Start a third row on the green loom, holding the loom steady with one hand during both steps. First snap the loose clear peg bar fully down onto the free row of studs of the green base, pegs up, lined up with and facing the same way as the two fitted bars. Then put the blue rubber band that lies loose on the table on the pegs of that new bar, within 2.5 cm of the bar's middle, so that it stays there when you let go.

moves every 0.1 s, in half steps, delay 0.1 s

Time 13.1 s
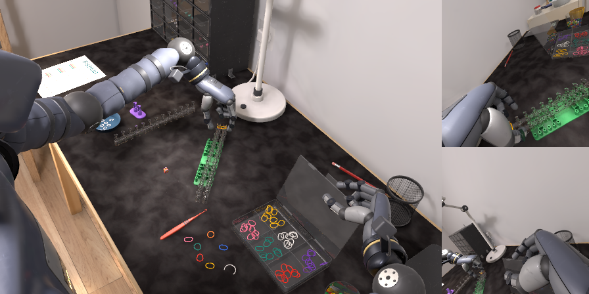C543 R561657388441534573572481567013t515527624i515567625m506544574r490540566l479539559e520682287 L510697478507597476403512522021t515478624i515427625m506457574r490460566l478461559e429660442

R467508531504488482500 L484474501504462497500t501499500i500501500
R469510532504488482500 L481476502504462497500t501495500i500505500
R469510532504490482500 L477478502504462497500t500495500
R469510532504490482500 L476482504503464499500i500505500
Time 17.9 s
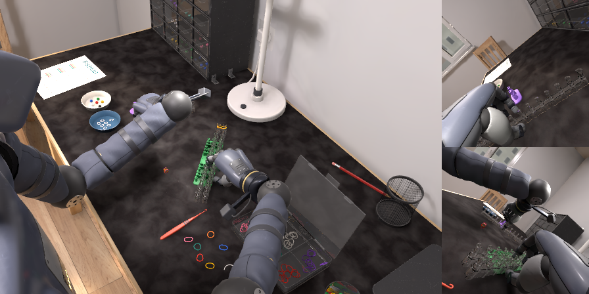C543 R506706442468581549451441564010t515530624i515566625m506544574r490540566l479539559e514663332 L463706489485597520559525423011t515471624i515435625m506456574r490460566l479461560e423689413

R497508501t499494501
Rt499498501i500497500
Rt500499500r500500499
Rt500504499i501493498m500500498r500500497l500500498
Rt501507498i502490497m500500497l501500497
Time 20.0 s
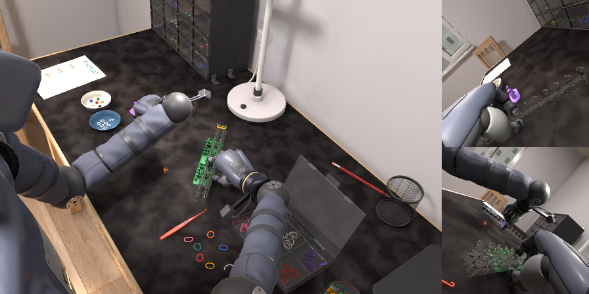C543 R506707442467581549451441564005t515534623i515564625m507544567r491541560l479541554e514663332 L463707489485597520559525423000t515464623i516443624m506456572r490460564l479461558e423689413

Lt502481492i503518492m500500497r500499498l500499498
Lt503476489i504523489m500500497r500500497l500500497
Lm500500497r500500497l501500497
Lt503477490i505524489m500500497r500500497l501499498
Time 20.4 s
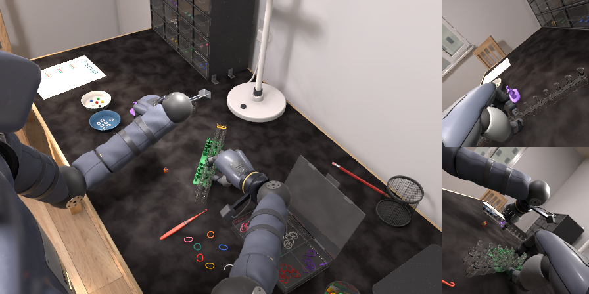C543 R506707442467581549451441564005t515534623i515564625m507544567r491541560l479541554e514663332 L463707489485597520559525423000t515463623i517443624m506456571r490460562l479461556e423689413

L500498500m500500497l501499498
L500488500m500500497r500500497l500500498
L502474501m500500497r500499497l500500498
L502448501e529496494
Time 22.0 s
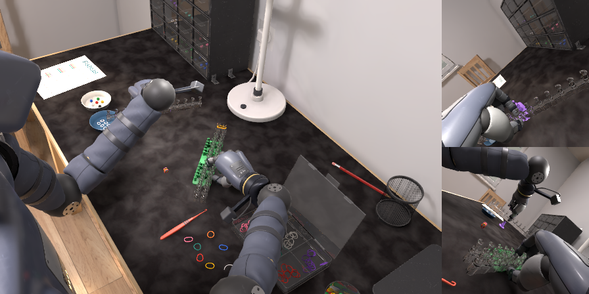C543 R506707443466579552453438563004t515535623i516563625m507544567r491541560l479541554e513663333 L462694489492597524533525409000t515463623i516443624m507455563r490458556l478458551e421692409

R501508498503500504500t500505499i501490498m500501498r499501498e497500501 L498494490501540498500
R500508500504500502500t501506498i502489497l500500498e496500503 L501492489501538498500
L502494487500538500500
Rt501504499i501492498m500500498r500501498l500501498 L504494487502540501500
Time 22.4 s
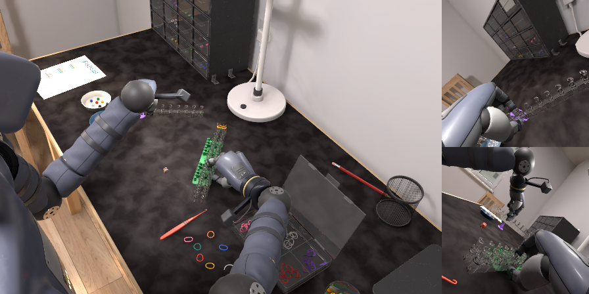C543 R506707443464576554454435561003t515536623i516563625m507545565r490542558l478541553e514663333 L462692486499597526506526404000t515463623i516443624m507455563r490458556l478458551e410694408

Rt501503500 L505494485501540498500
Rt501504499i501491497 L508494484501538498500e449494504
Rt501504499i501492498 L510494483501538498500
Rt501502499i501493498 L510494483501540498500
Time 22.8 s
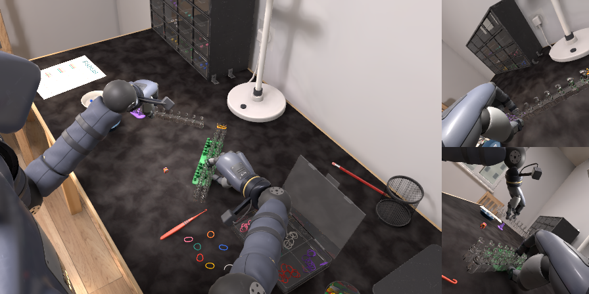C543 R506707443464576554454435561003t515536623i515563625m507545563r490543556l478542551e513663333 L464691483507596526478527406000t515463623i516443624m507455563r490458556l478458551e399693408

L513494482501540498500
L516496481501538498500
Rt501504499i501491498 L516498481500538500500
Rt501505499i501490498 L518498480500540500500
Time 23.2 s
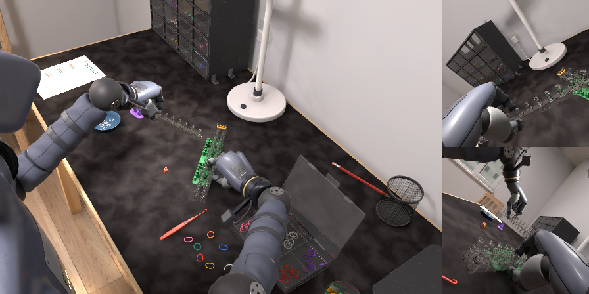C543 R506707443464576554454435561003t515536623i515563625m507545563r490543556l478542551e513662333 L467690478515596523452528417000t515463623i516443624m507455563r490458556l478458551e390691410

L519496478499540497500
L521498479499538497500
Rt501503500i501492498 L523500480501538498500
Rt501500500i501495498 L526500479501540498500
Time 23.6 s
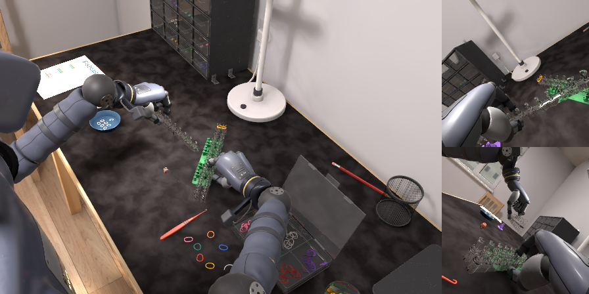C543 R506707443464576554454435561003t514536623i515563625m507544563r490543556l478542551e513662333 L472689474522596518430528434000t515463623i516443624m507455563r490458556l478458551e383687413

Rt501499500i501496499m500500501r500500501l501499501 L527500475499540497500
Rt501498500i500497499m500500503r500499502l501499502 L529502476498540499500
Rt501499500i501496499m500500504r500499503l501499503 L531504477498538499500
Rt501503499i501491497m500500502r500500501l500500501 L533506478501538498500
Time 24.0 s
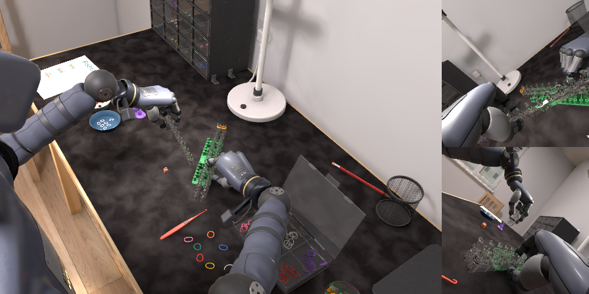C543 R506707443464576554454435561004t515536623i515564625m507544565r490542558l479541552e513663333 L478690468526596511414528458000t515463623i516443624m507455563r490458556l478458551e380682419

Rt502505499i502489497m500500499r500501499l500500499 L535508477501540498500
Rm500500497r500501498l500501498 L537510478498540499500
Rt501503499i501492498 L539512479498540499500
Rt501504499i501491498 L541514480499538497500
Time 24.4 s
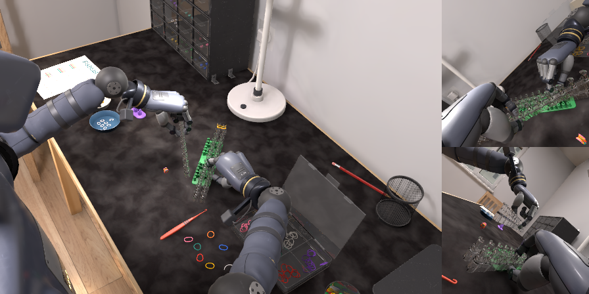C543 R506707443464576554454435561002t515536623i516563625m507544564r490543557l478541552e513663333 L486691463529596502406529484000t515463623i516443624m507455563r490458556l478458551e381678425

Rt501505499r500500499 L542518482499538497500e545500517
Rm500501499 L543522485498536499500
R501506498i501490497 L534520490500524500500
Rt501503499i501491497 L523516493500510500500
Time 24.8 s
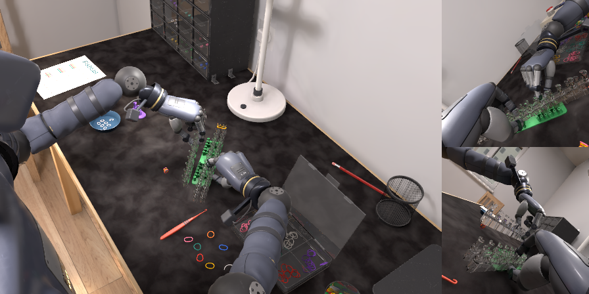C543 R506707443464576554454435561003t515536623i515563625m507545563r490543557l478542551e513662333 L495695459529595493405530510000t515463623i516443624m507455563r490458556l478458551e390677430

Rt501502499i501493498 L512508497
Rt501501500
Rt501502499i501492498 L500500500501500498500
Rt501504499i501490497
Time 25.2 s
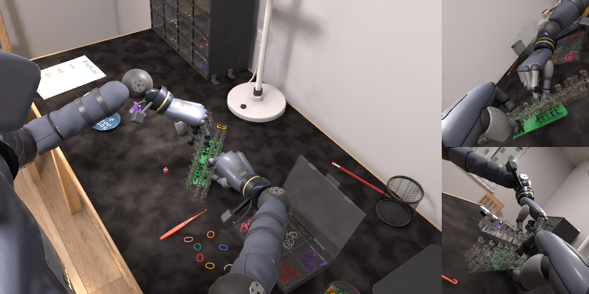C543 R505707443464576554454435561003t515536623i515563625m507545563r490543557l478542551e513662333 L497697458529595493405530512000t515463623i516443624m507455563r490458556l478458551e394678430

Rt501505499 L500500500500500500500
Ri502490497l500500499 L500502500
L496518503499502497500
L495532506499504493500
Ri501491498 L495530506499504493500
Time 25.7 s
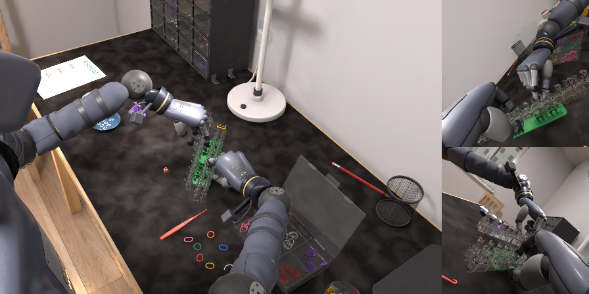C543 R506707443464576554454435561003t515537623i516562625m507545563r490543556l478542551e513662333 L496698458530595493406531512000t515463623i516443624m507455563r490458556l478458551e393678430

Rt501503499 L496520503500502496500
L500512500
Rt501502499i501492498 L502508501
Rt501501500i501494499 L504504502t506477490r500499499
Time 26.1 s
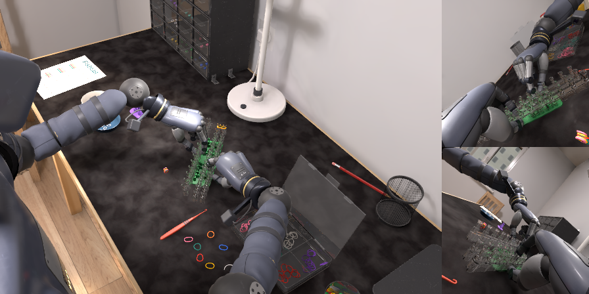C543 R506707443464576554454435561003t515536623i515562625m507545563r490543556l478542551e513662333 L496703459534594492407535514000t515463623i516443624m507455563r490458556l478458551e393680427

Rt501500500i501495499m500500501l501500501 L504502500
Rt501500500m500499502r500500501 L507502499501500503500
Rt501499500i500496499l501499502 L507502499501500507500
Rt501498501i500497499m500499502r500499502 L508500497503500517500
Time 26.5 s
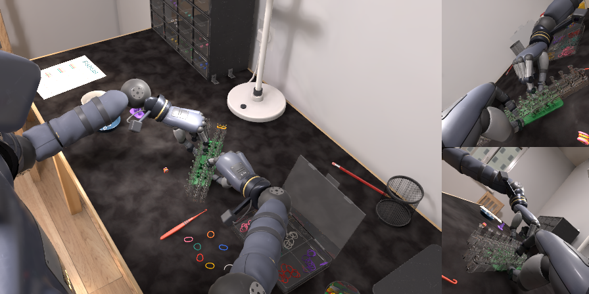C543 R506707443464576554454435561003t515536623i516563625m507545563r490543557l478542551e513662333 L497704459533594492407534514000t516463623i516443624m507455563r490457556l478458551e393680428

Rt501499501i500496499m499500502l500499502 L508500497504500524500
Rt501501500i501494498l500500501 L506502496504500520500
Rt501502499i501492498m500501500r500501499l500501500 L504502497503498512500
Rt501501500i501493499m500501499l500501499 L502504496503498508500
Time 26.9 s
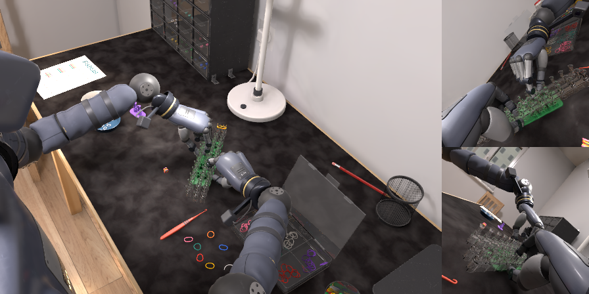C543 R506707443464576554454435561003t515536623i515563625m506544566r490542559l478541553e513662333 L497703459520598495403521515000t516463623i516444624m507455563r490457556l478458551e397677432

Rt501502499i501492498m500501498r499501498 L502504496502500505500t504476490i504522490
Rt501504499i501491497l500500499 L501504494
Rt501502499i501493498l500500499 L501504494499500502500
Rt501501500i501494499r500500499 L499504497
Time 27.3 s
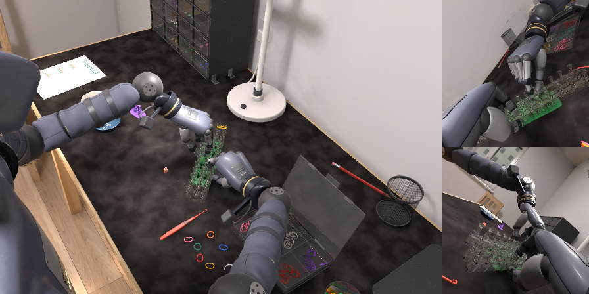C543 R506707443464576554454435561003t515536623i515562625m506545564r490543557l478542552e513662333 L497703458517599496403517515000t516463623i517443625m507455563r490457556l478458551e397677432

Rt501504499i501492498 L500506500t504478491
Rt502505499i502491497m500500499
Rt501504499i501492497 Lt504479491i503522490
Rt501502500i501493498
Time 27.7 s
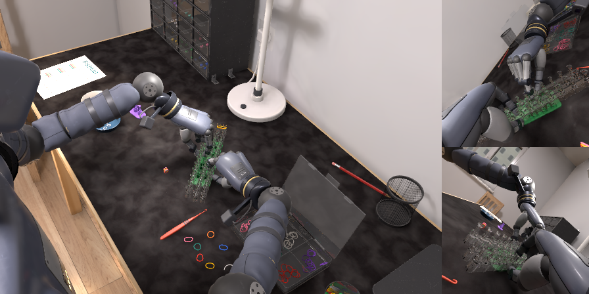C543 R506707443464576554454435561003t515536623i515562625m506545563r490543556l478542551e513662333 L497703458516599496402517514000t516463623i517443625m507455563r490457556l478458551e397677432

Ri501492498 Lt504479491i503521490
Rt502504499i502490498
Ri502491498 L497504501497500492500
Rt501503499i501492498 L496504500497500483500i503522490
